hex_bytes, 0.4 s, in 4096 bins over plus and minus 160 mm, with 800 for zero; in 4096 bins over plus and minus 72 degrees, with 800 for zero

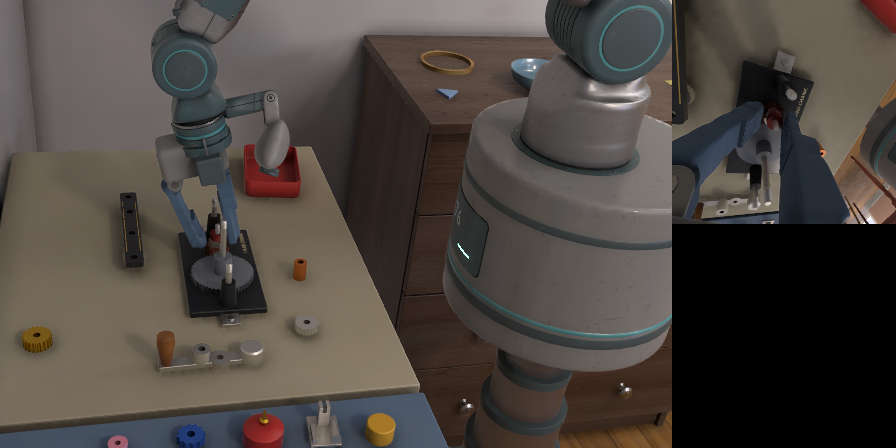R -87 609 948, 22 97 5, 95 -23 23, 27. Base. Camera 652, 5 52 85, 100 -10 0

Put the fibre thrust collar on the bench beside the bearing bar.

7FF7ED800800800800D9B800800800
